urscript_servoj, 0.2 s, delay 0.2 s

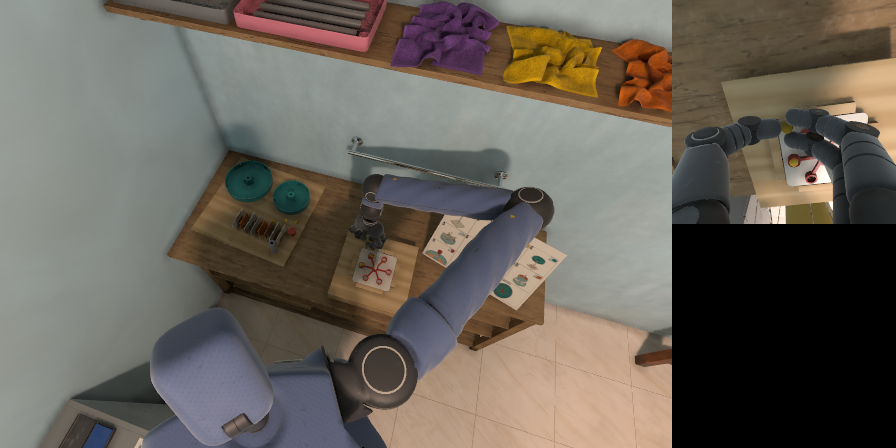R joints 93 65 -112 121 -73 -10 -82, 582 -416 102, 0 -1 -100, -70 -72 1, 3, tips 0 -14 158, 15 11 160, -15 11 160. Torso joints 734. Base. Camera 25 -134 1371, 46 -13 -88, -27 -96 0
servoj([1.6169, 1.1419, -1.9578, 2.1051, -1.2711, -0.1733, -1.4333])
rq_move(250)
set_thumb([0.000, -0.014, 0.158])
set_index([0.015, 0.011, 0.160])
set_middle([-0.015, 0.011, 0.160])
set_torso([0.734])
set_base([0.000, 0.000, 0.0000])

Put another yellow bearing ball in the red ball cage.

servoj([1.6424, 1.3051, -1.9935, 2.2155, -1.2888, -0.2010, -1.3689])
rq_move(255)
set_thumb([0.000, -0.013, 0.157])
set_index([0.015, 0.010, 0.160])
set_middle([-0.015, 0.010, 0.160])
